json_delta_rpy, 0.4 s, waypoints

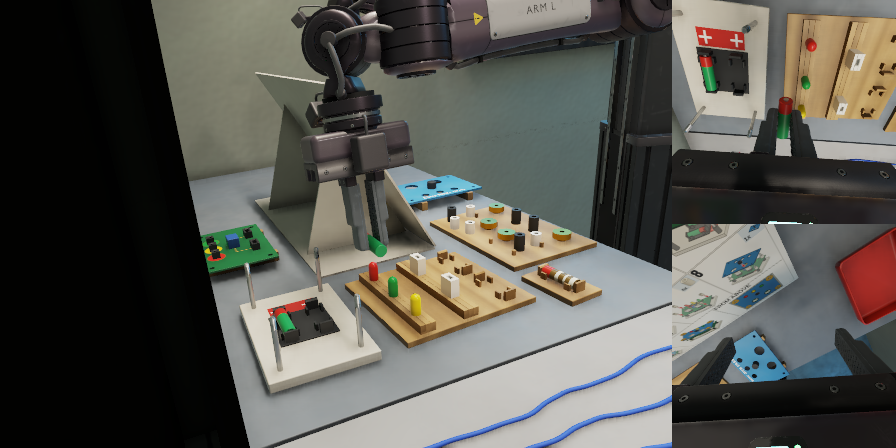R 430 -111 212, 0 0 -100, 0 -100 0, 110. L 369 423 107, -9 15 -98, -89 -46 1, 13. Base. Camera 334 938 322, 13 -93 -36, -99 -10 -9

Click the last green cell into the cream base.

{"right": {"position": {"x": -0.1, "y": -0.2, "z": -0.1}}, "left": {"position": {"x": 64.2, "y": 22.9, "z": -9.6}, "rotation": {"roll": -0.1, "pitch": -0.3, "yaw": -1.3}, "grip": 0.00}, "base": {"forward": -0.2, "left": -0.2, "turn_left": 0.0}}
